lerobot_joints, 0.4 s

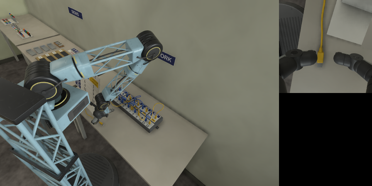R joints 42 76 15 142 -2 -32 -27, 326 -21 48, 9 26 -96, 99 -16 5, 27, tips 0 -26 158, 30 125 157, 0 24 160, -30 125 157. Torso joints 773. Base. Camera -250 -558 1050, 68 26 -69, 41 -91 6
{"j1.pos": 41.9, "j2.pos": 75.9, "j3.pos": 14.5, "j4.pos": 142.2, "j5.pos": -2.4, "j6.pos": -32.3, "j7.pos": -27.0, "grip.pos": 18, "thumb_x.pos": 0.0, "thumb_y.pos": -26.2, "thumb_z.pos": 158.0, "index_x.pos": 30.3, "index_y.pos": 124.9, "index_z.pos": 156.8, "middle_x.pos": 0.0, "middle_y.pos": 24.2, "middle_z.pos": 160.2, "ring_x.pos": -30.3, "ring_y.pos": 124.6, "ring_z.pos": 156.8, "t1.pos": 772.6, "forward.pos": 0.0, "left.pos": 0.0, "turn_left.pos": 0.0}

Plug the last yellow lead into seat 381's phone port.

{"j1.pos": 43.6, "j2.pos": 80.6, "j3.pos": 13.5, "j4.pos": 138.6, "j5.pos": -3.2, "j6.pos": -32.4, "j7.pos": -28.1, "grip.pos": 18, "thumb_x.pos": 0.0, "thumb_y.pos": -26.7, "thumb_z.pos": 158.0, "index_x.pos": 30.3, "index_y.pos": 124.9, "index_z.pos": 156.9, "middle_x.pos": 0.0, "middle_y.pos": 24.1, "middle_z.pos": 160.1, "ring_x.pos": -30.3, "ring_y.pos": 125.0, "ring_z.pos": 156.7, "t1.pos": 771.8, "forward.pos": 0.0, "left.pos": 0.0, "turn_left.pos": 0.0}
